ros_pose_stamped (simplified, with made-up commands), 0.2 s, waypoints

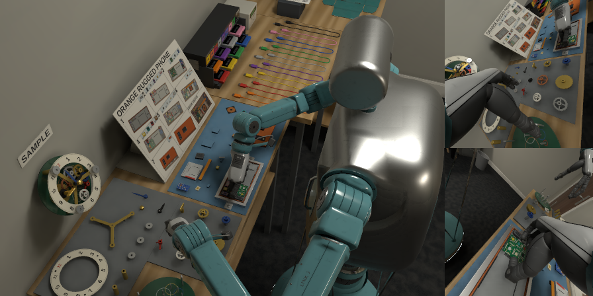R 382 -28 13, 0 0 -100, 3 100 0, 31, tips 16 15 108, 16 78 108, 6 44 66. L 422 302 150, 0 0 -100, -77 64 0, 96, tips 15 12 123, 21 -106 124, 4 -106 125. Base. Camera 88 891 1253, 24 -64 -73, -94 -34 -1
right_pose: {position: {x: 0.3825, y: -0.0283, z: 0.0133}, orientation: {x: 0.013, y: 1.000, z: 0.000, w: 0.002}}
right_gripper: {position: 0.0306}
right_thumb: {thumb_x: 0.0158, thumb_y: 0.0151, thumb_z: 0.1079}
right_index: {index_x: 0.0159, index_y: 0.0777, index_z: 0.1078}
right_middle: {middle_x: 0.0062, middle_y: 0.0438, middle_z: 0.0662}
left_pose: {position: {x: 0.4220, y: 0.3021, z: 0.1496}, orientation: {x: 0.424, y: -0.906, z: -0.001, w: 0.001}}
left_gripper: {position: 0.0960}
left_thumb: {thumb_x: 0.0152, thumb_y: 0.0120, thumb_z: 0.1231}
left_index: {index_x: 0.0212, index_y: -0.1057, index_z: 0.1242}
left_middle: {middle_x: 0.0041, middle_y: -0.1062, middle_z: 0.1253}
base: {forward: 0.0000, left: 0.0000, turn_left: 0.000}

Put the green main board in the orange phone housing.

right_pose: {position: {x: 0.3826, y: -0.0279, z: 0.0133}, orientation: {x: 0.012, y: 1.000, z: 0.001, w: -0.002}}
right_gripper: {position: 0.0298}
right_thumb: {thumb_x: 0.0163, thumb_y: 0.0176, thumb_z: 0.1069}
right_index: {index_x: 0.0159, index_y: 0.0772, index_z: 0.1078}
right_middle: {middle_x: 0.0062, middle_y: 0.0438, middle_z: 0.0702}
left_pose: {position: {x: 0.4220, y: 0.3011, z: 0.1496}, orientation: {x: 0.426, y: -0.905, z: -0.001, w: 0.002}}
base: {forward: -0.0004, left: -0.0002, turn_left: 0.000}
